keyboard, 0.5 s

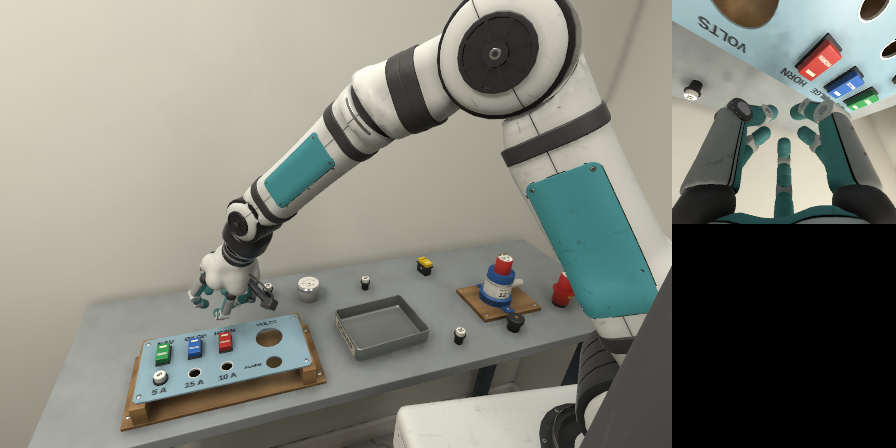R -224 478 597, -41 87 26, -91 -41 -8, 36, tips 0 -26 147, 25 -8 147, 15 21 146, -15 21 147, -25 -8 146. Base. Camera 590, 1 46 89, 100 -2 0

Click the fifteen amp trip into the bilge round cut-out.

> d51 f26 w114 k7 e1 l15
